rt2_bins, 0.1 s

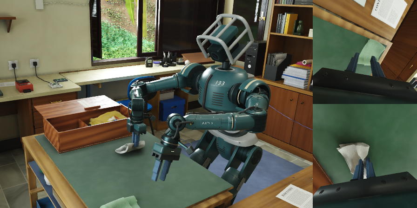R 493 -117 72, 2 -5 -100, -1 100 -5, 9. L 646 300 152, 37 7 -93, 91 17 37, 35. Base. Camera 1230 1089 764, -55 -77 -32, -82 57 3

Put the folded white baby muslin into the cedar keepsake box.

0 128 127 130 128 128 128 246 128 128 128 128 128 128 174 128 128 128
